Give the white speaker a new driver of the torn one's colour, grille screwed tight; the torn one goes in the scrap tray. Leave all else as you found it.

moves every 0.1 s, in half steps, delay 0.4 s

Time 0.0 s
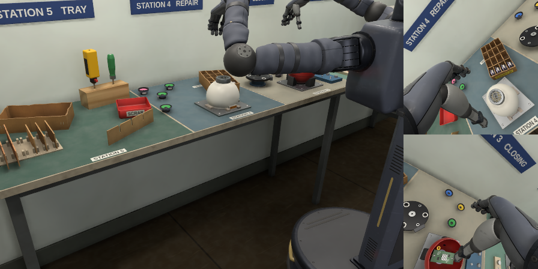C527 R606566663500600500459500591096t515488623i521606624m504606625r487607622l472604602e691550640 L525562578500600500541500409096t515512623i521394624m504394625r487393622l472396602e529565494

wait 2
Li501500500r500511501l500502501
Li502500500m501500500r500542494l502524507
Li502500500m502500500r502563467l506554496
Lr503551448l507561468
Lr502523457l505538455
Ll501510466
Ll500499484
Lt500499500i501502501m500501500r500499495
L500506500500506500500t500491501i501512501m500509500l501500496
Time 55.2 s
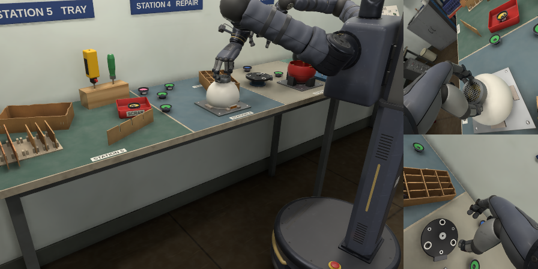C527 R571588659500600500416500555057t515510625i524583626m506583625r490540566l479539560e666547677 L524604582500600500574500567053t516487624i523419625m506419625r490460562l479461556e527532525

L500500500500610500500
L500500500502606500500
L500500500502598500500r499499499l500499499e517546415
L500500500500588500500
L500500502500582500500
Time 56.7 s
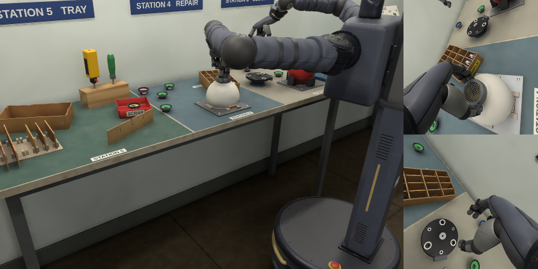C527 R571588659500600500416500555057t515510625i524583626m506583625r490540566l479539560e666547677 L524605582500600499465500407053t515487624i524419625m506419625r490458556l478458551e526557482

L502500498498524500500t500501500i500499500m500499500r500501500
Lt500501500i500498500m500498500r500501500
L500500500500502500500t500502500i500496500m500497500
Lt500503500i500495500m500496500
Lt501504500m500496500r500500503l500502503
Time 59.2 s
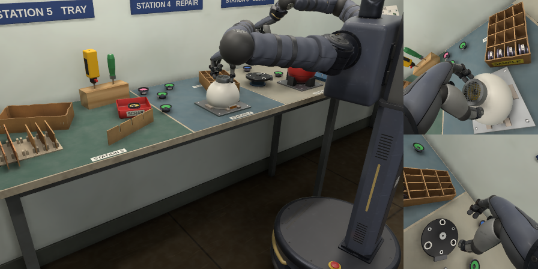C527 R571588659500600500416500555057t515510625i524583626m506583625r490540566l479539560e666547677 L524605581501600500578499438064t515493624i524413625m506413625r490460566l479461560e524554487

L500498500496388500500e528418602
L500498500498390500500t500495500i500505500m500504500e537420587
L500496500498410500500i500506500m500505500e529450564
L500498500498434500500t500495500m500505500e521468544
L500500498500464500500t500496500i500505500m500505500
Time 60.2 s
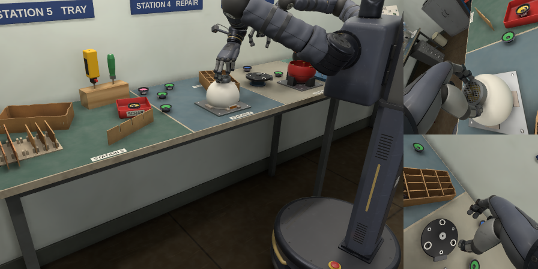C527 R571588659500600500416500555057t515510625i524583626m506583625r490540566l479539560e666547677 L524604582500600500548500588055t515489624i524419625m506418625r490460566l479461560e529530530

L500500498500576500500t501482497i499510499m500509498r500500497l501500497
L500500498500600500500l500500498
L500500500500608500500i499510499r500500497l500500498
L498500500500610500500t500483498r500500497l500500498
L500500500500610500500
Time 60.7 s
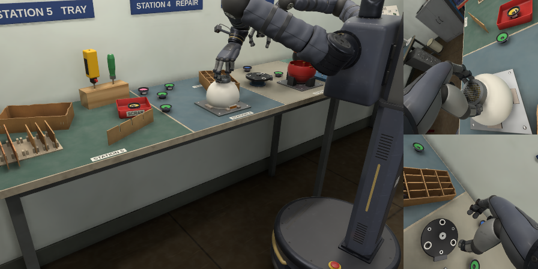C527 R571588659500600500416500555057t515510625i524583626m506583625r490540566l479539560e666547677 L524605582500600500562500579052t515487624i524419625m506419625r490460563l479461557e529529528

L500500500500610500500t500482498r500499498l500499498
L500500500500610498500
L500500498500606498500
L500500498502596500500r499499499l500499499
L500500500502588500500e515536439
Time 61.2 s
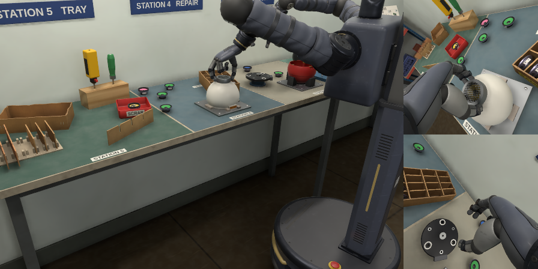C527 R571588659500600500416500555057t515510625i524583626m506583625r490540566l479539560e666547677 L524605582500600500600500492052t516487624i524419625m506420625r491460559l479461553e526533506

L500500500500584500500
L500500500500580500500t500482497r500499499l500499499
L500500500500576498500e497530490
L500500500500578498500e487544507
L500500500500582500500e483544519
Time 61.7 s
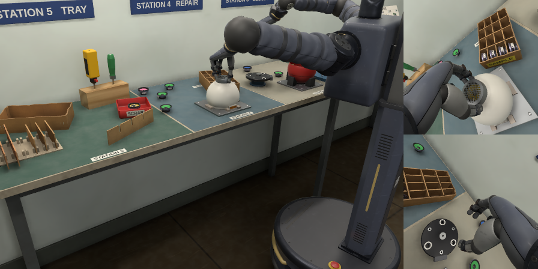C527 R571588659500600500416500555057t515510625i524583626m506583625r490540566l479539560e666547677 L524605582500600500552500415052t515487624i524420625m506420625r490458557l478459551e528546481

L500500500500586500500e479538533
L500500500500594500500
L500500500500604500500
L502500500502594500500
L502500500502572500500t499484498i499509499m501508499r500499500
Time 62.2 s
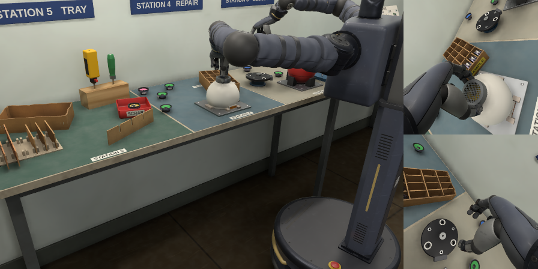C527 R571588659500600500416500555057t515510625i524583626m506583625r490540566l479539560e666547677 L524605582500600500481500402052t515487624i524419625m506419625r490458556l478458551e527555480

L500500500500544500500t500493500i500504500m500503500
L500500500500524500500t501500500i500499500m500499500r500501500
L500500500500510502500t500501500i500498500m500498500r500501500
L500500498t500502500i500497500m500497500
Lt500503500i500496500m500496500
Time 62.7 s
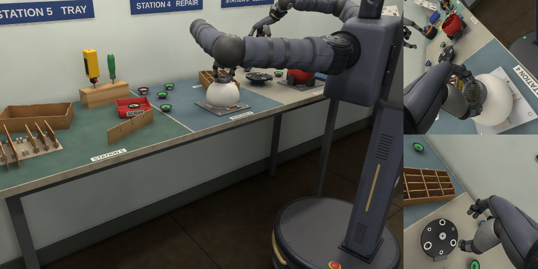C527 R571588659500600500416500555057t515510625i524583626m506583625r490540566l479539560e666547677 L524605582500600500415501447052t515487624i524420625m506419625r490457556l478458551e521559496

Lt500505500i500496500m500496500r500501502l500501501
Lt500504500r500501506l501502505
Lt500502500r500501506l500502504
L500500500500484500500r500501503l501502506
L500500500500458500500r500500502
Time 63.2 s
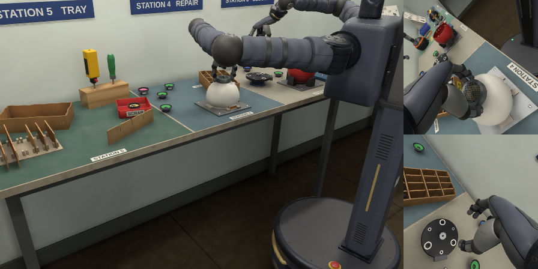C527 R571588659500600500416500555057t515510625i524583626m506583625r490540566l479539560e666547677 L524605581500600500410500456059t515490624i524416625m506416625r490458556l478458550e520559499

L500498500500430500500r500500502l501500504
L500498498500406500500r500500503l500500502e522496427
L502500498500400500500
L502500500502404500500r500500502
L502500502502410500500
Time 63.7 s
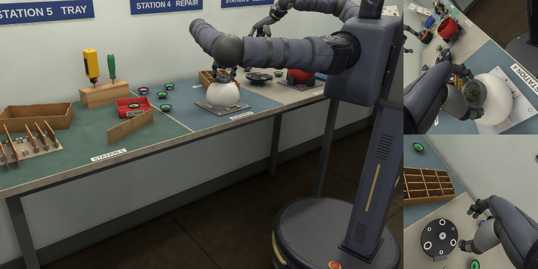C527 R571588659500600500416500555057t515510625i524583626m506583625r490540566l479539560e666547677 L524605582500600500417500444065t515493624i524413625m506413625r490460562l479461557e521560495

L502500500500414500500e514488475
L500498500500416500500
L500498500500416500500
L500500500500414500500
L498500502500410500500
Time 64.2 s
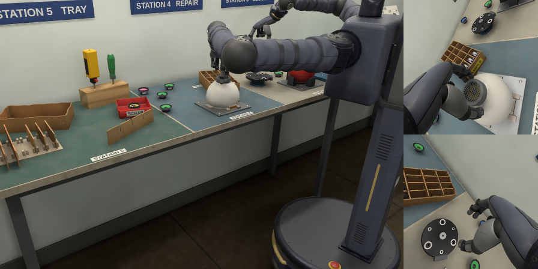C527 R571588659500600500416500555057t515510625i524583626m506583625r490540566l479539560e666547677 L524605581500600500489500401065t515493624i524413625m506413625r490460566l479461559e527559479

L500500504500402500500
L500500502500396500500
L500498502500392500500e476470606
L500500500498390500500
L500502500496388500500e495458620
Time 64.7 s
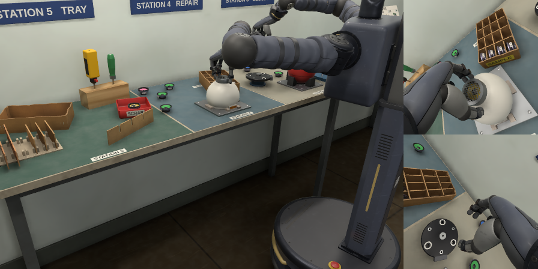C527 R571588659500600500416500555057t515510625i524583626m506583625r490540566l479539560e666547677 L524605581500600500564500423065t515493624i524413625m506413625r490459566l479461559e526555482

L502502502496388500500e511430613
L502498502498388500500e528412602
L502498500498390500500t500497500i500504500m501503500e537416589
L500498498498408500500t500495500i500505500m501505500e531448567
L498498500498430500500i500505500m500505500e523468544
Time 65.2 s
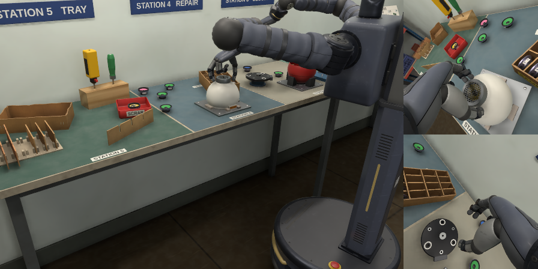C527 R571588659500600500416500555057t515510625i524583626m506583625r490540566l479539560e666547677 L524605582501600501599499512065t515493624i524413625m506413625r490459566l479461559e521548509

L498500500500460500500t500495500i500505500m500505500
Lt500501500i499505500m500505500
L502500498t500498500i499501500m500502500
L502500500500504500500t500491499i499503500m500504499r500500498l500500499
L502500500500518500500t501483498i499506499m499506498r500500497l501500497e502492494
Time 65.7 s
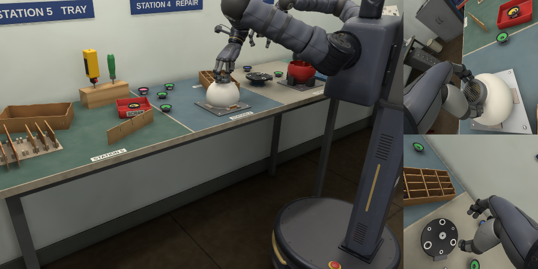C527 R571588659500600500416500555057t515510625i524583626m506583625r490540566l479539560e666547677 L524605582500600500553500585057t515490624i524418625m507417625r490459566l479461559e528531530

L502500500500540500500t501482498i499508499m499508498
L500500498500568500500t500482498i500510499m500510498r500500497l501499497
L500500498500592498500r500500497
L500500500500604500500t499482498i500510499l500500498
L500500500500606500500r500500497l500500498
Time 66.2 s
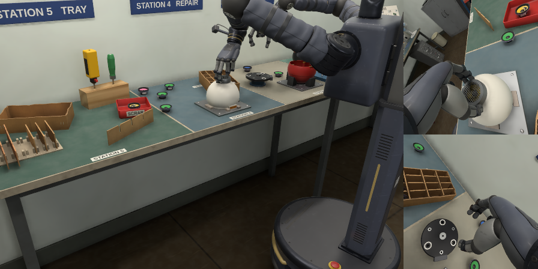C527 R571588659500600500416500555057t515510625i524583626m506583625r490540566l479539560e666547677 L524605582500600500552500585053t516488624i524419625m506419625r490459564l479461558e529529530

L500500500500606500500
L500502498500608500500r499499497l500499498
L500502498500608500500
L500502498500604500500
L500502498500598498500r500499498l500499499
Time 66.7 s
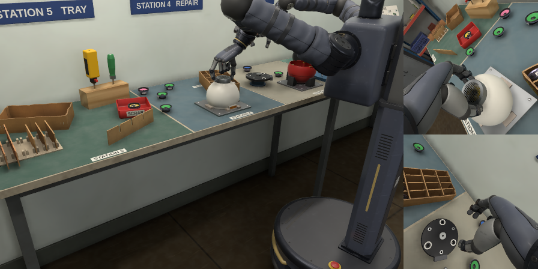C527 R571588659500600500416500555057t515510625i524583626m506583625r490540566l479539560e666547677 L524605582500600500598500519052t515488624i524420625m506420625r491460560l479461554e527530514

L500502498500590498500e515538431
L500502498502584498500
L500502498502580498500
L498502500500576498500e499532482
R500500500 L498502500500576500500e490544499
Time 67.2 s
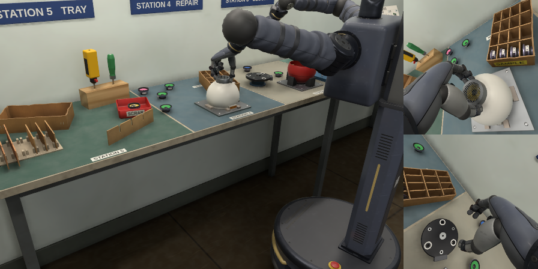C527 R571588659500600500416500555057t515510625i524583626m506583625r490540566l479539560e666547677 L524605582500600499571499429052t515488624i524420625m507420625r490459557l478459552e527543486

L500502500500580500500
L500502498500578498500
L500502500500572498500
L500502500500560500500
L502502498500546500500t496482497m500508499r500499500l500499499
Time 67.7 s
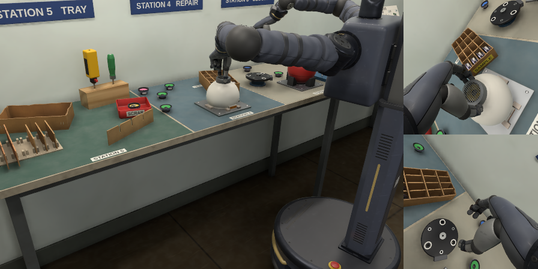C527 R571588659500600500416500555057t515510625i524583626m506583625r490540566l479539560e666547677 L524605582500600500504500400052t516488624i524420625m506420625r490458556l478459551e528552478

L504502496500530500500
L504502496t493482497i500511499m501506499
L502500498498506500500
hold
Lt492483497m502508498
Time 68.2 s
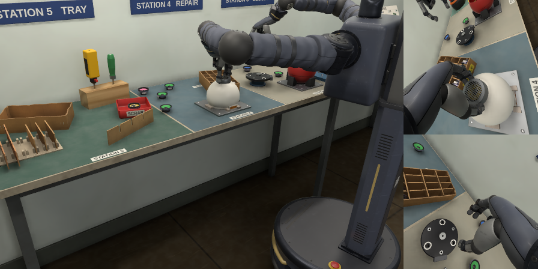C527 R571588659500600500416500555057t515510625i524583626m506583625r490540566l479539560e666547677 L523605582500600500448500414052t519487625i523419625m505422625r490458556l478458551e525555486

Lt496491499i500506500m501504499
L502502498t501500500i500499500m499500500
Lt500501500i500498500m500499500
Lt500502500i500497500m500497500
Lt500503500i500496500m501496500
Lt499506500i500495500m501493500r500501502l500501501
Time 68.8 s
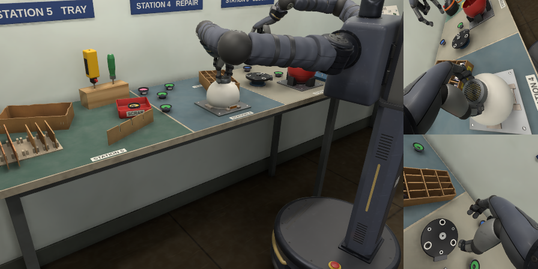C527 R571588659500600500416500555057t515510625i524583626m506583625r490540566l479539560e666547677 L524605582500600500444500417052t519487624i524419625m505421625r490457556l478458551e524555487

Lt498505500r500501504l501503503
Lt497503500m501497500l501503504
Lt497501500r500501506l501502506
hold
L500494500r500501505l500500503
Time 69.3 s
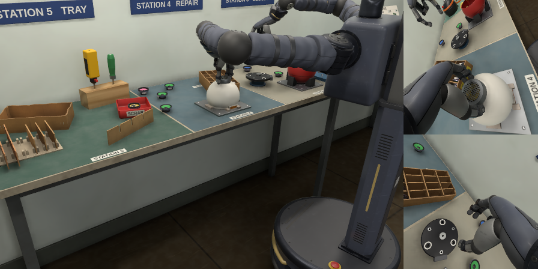C527 R571588659500600500416500555057t515510625i524583626m506583625r490540566l479539560e666547677 L524606582500600500443500418062t519491624i524414625m505415625r490458556l478458551e524555487

L500484500r500500502l500500502
L500468500r500500502
L502454500l500500501
L502442500
L500436500
